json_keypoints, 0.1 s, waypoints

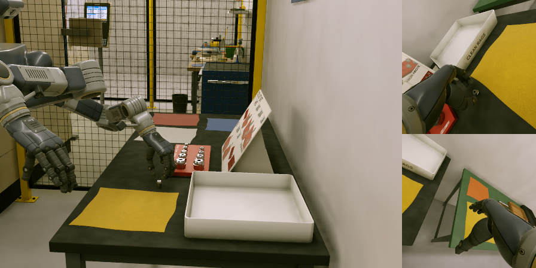R 360 -394 213, 0 0 -100, 96 -28 0, 96, tips 15 -12 123, 21 106 124, 4 106 125, -13 107 122, -28 104 102. L 524 78 51, 0 0 -100, -90 44 0, 32, tips 15 -23 124, 24 -70 125, 7 -71 125, -10 -40 66, -21 -39 60. Base. Camera 721 -1202 554, -5 96 -27, 100 6 2
{"right": {"points": [359.2, -393.6, 332.8, 303.9, -377.5, 212.6, 415.2, -410.3, 213.0], "thumb": [15.0, -12.0, 123.1], "index": [21.1, 105.6, 124.2], "middle": [3.9, 106.3, 125.3], "ring": [-12.5, 106.7, 121.6], "little": [-28.1, 104.4, 102.2]}, "left": {"points": [524.3, 78.4, 171.2, 500.4, 89.7, 51.3, 547.2, 66.6, 51.2], "thumb": [14.9, -23.4, 124.2], "index": [23.5, -70.4, 125.4], "middle": [6.7, -70.8, 125.5], "ring": [-10.0, -40.2, 65.9], "little": [-21.5, -39.3, 59.6]}, "base": [0.0, 0.0, 0.000]}

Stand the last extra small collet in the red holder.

{"right": {"points": [359.1, -392.8, 333.1, 303.7, -377.5, 212.9, 415.4, -408.9, 213.4]}, "left": {"points": [522.3, 77.8, 161.6, 499.7, 88.9, 41.4, 546.1, 66.4, 41.7], "thumb": [15.0, -23.3, 124.2], "index": [23.6, -70.5, 125.4], "ring": [-10.1, -40.2, 66.0], "little": [-20.8, -39.1, 59.2]}, "base": [0.3, 0.2, 0.000]}
